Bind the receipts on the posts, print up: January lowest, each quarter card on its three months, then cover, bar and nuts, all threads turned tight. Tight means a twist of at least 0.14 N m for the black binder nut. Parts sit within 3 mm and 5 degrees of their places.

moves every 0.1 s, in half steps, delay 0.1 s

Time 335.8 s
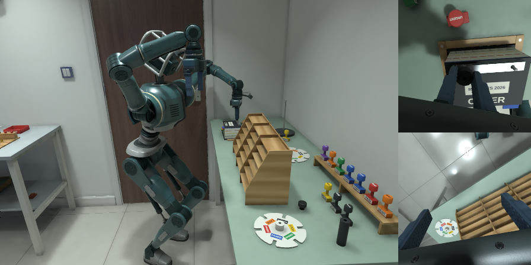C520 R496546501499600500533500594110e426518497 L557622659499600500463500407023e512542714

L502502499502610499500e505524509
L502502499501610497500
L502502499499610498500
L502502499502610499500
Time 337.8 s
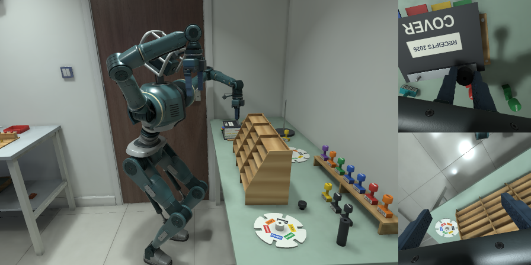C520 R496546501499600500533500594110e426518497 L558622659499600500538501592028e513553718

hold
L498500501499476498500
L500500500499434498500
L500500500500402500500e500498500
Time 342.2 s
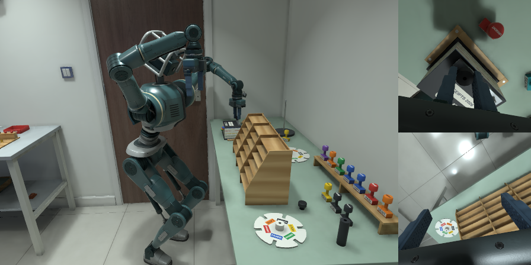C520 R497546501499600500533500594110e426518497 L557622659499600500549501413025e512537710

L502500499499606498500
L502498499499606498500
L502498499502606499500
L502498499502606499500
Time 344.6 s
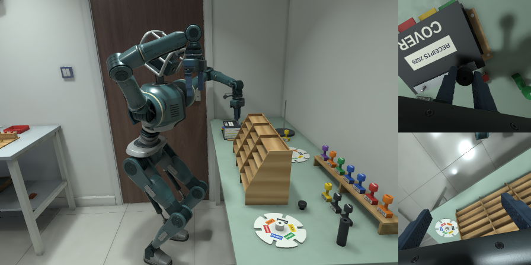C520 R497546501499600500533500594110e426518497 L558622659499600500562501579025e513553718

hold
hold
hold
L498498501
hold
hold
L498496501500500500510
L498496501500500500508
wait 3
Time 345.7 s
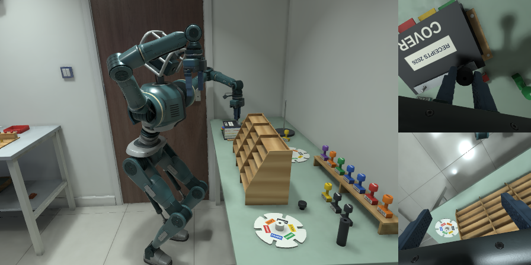C520 R497546501499600500533500594110e426518497 L558622659499600500562501579025e513554718

hold
L500498500
hold
L500502500500474500500
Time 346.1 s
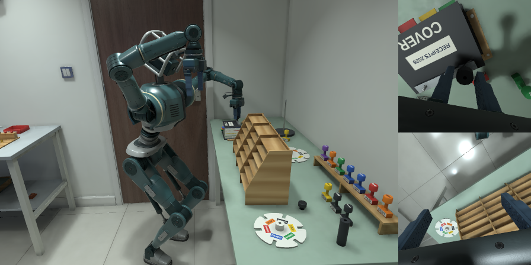C520 R497546501499600500533500594110e426518497 L558621659500600500562501579033e513554718

L500502500500432500500
L500500500500402500500e502498499
L500500500498390501500
L500500500498388501500
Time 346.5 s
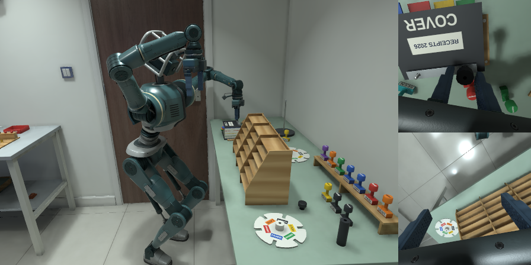C520 R497546501499600500533500594110e426518497 L558622659500600500523500597033e513553718

L500500500500388500500
L500500500500390500500
L500500500498390501500
L500500500498390501500e499496498
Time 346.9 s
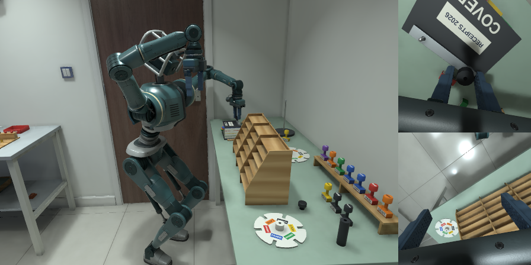C520 R497546501499600500533500594110e426518496 L558622659500600500444500583033e513551717

L500500500498388501500
L500500500500388500500
L500498500500390500500
L499500498500390500500
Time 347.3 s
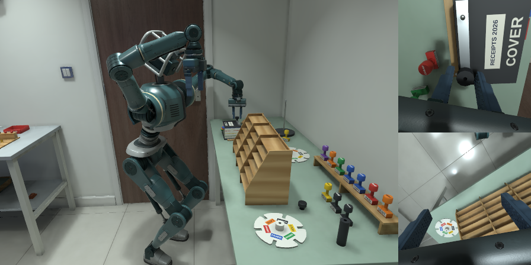C520 R497546501499600500533500594110e426518497 L558622659499600500401499515033e513549717

L500500500497390499500e498492496
L500500500497390499500
L500500500498388501500
L500500500500388500500
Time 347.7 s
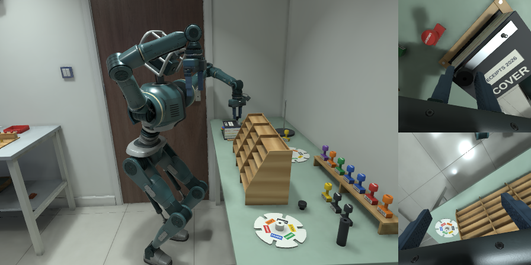C520 R497546501499600500533500594110e426518497 L558622659500600499428499431033e512545715

L500500500500390500500e500484491
L499500498498390501500
L500500500498388501500
L500500500500388500500
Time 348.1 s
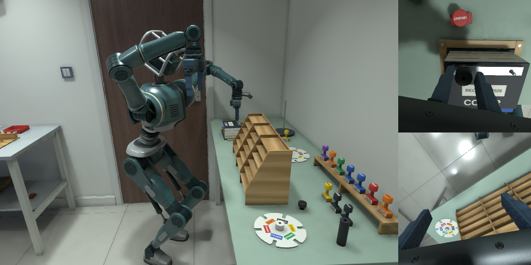C520 R497546501499600500533500594110e426518497 L558622659500600500491500400033e512542714

L500500500500390500500
L500500500498390501500
L500500500498390501500e499476485
L500500500498390501500
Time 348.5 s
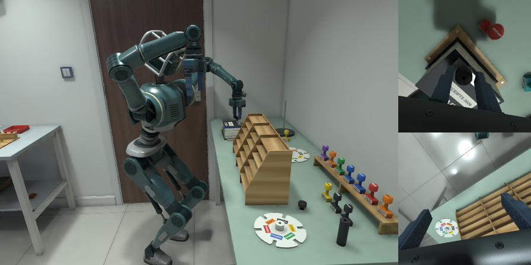C520 R497546501499600500533500594110e426518497 L558622659500600500567500426033e512536710

L500500500500388500500
L500500500500388500500
L500500500498390501500
L500500500498414501500
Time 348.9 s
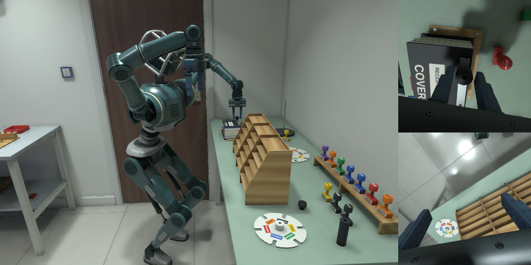C520 R497546501499600500533500594110e426518496 L558622659500600500600500500033e511529705

L500500500500458500500
hold
hold
L500500500500500500486
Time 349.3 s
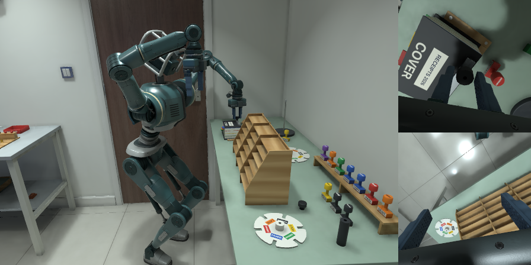C520 R497546501499600500533500594110e426518496 L558622659500600500593500538033e511526701

hold
hold
hold
L500500500500526500500
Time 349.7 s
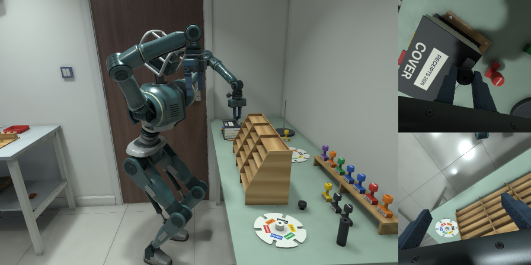C520 R497546501499600500533500594110e426518496 L558622659500600500592500538024e511526701

L500500500500570500494e500528527
L500500500500600500500
L500500500502608499500
L500498500502610499500
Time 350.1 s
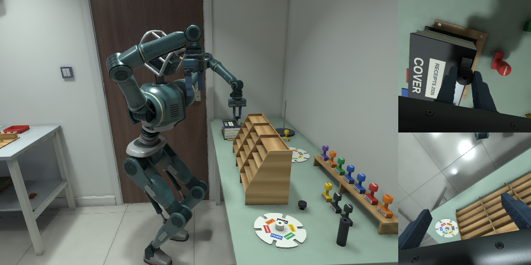C520 R497546501499600500533500594110e426518497 L558622659499600500600501495024e511530706

L502498499502610499500
L502498499502610499500
L502498499502612499500
L500498500500612500500
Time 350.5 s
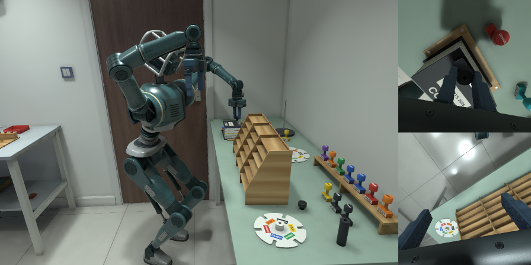C520 R497546501499600500533500594110e426518497 L557622659499600500565501424024e512536710

L500498500500610500500e501532520
L502498499501610497500
L502498499499612498500
L502498499502612499500
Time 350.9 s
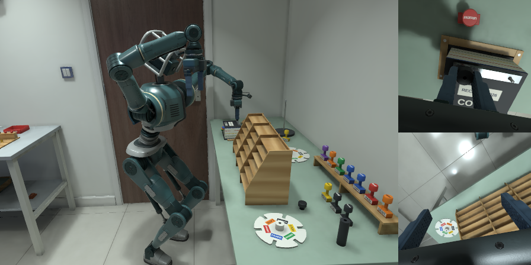C520 R497546502499600500533500594110e426518497 L557622659499600500478500402024e512544715

L502498499502610499500
L502498499500610500500
L501498497499612498500
L501498497501612497500
